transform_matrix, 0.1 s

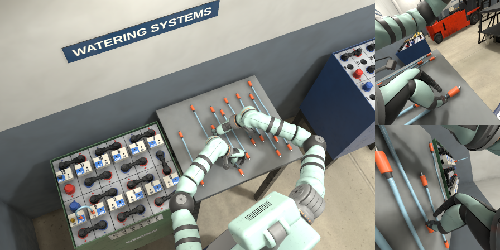R 548 -278 882, 45 -4 -89, 18 98 4, 5, tips 13 27 104, 13 52 105, 5 37 62. L 364 -244 881, -32 8 -94, 18 98 3, 5, tips 12 -27 104, 13 -52 105, 5 -36 62. Base. Camera 94 302 2394, 33 -29 -90, -63 -78 2
right matrix: -0.874 0.176 0.453 0.548 0.177 0.983 -0.041 -0.278 -0.452 0.044 -0.891 0.882; gripper: 0.005; thumb: 0.013 0.027 0.104; index: 0.013 0.052 0.105; middle: 0.005 0.037 0.062
left matrix: -0.932 0.176 -0.318 0.364 0.157 0.984 0.083 -0.244 0.327 0.027 -0.944 0.881; gripper: 0.005; thumb: 0.012 -0.027 0.104; index: 0.013 -0.052 0.105; middle: 0.005 -0.036 0.062
base: 0.000 0.000 0.000

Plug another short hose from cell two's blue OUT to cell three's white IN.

right matrix: -0.874 0.176 0.454 0.556 0.176 0.983 -0.043 -0.278 -0.454 0.043 -0.890 0.868; thumb: 0.013 0.027 0.105; middle: 0.005 0.036 0.062
left matrix: -0.935 0.183 -0.305 0.359 0.165 0.983 0.083 -0.242 0.315 0.028 -0.949 0.866; thumb: 0.013 -0.026 0.104
